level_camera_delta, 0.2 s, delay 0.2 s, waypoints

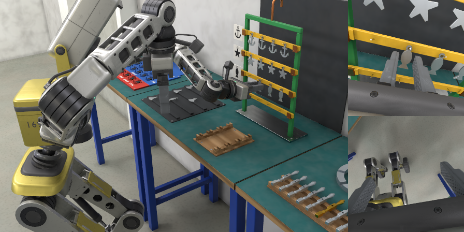R -45 411 889, 0 100 0, 4 0 -100, 110. L 273 591 1342, 84 17 51, 52 -1 -85, 25. Base. Camera 1530, -2 46 89, 100 5 0

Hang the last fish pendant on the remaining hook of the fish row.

R500500500 L491498495500500500500 B500500500
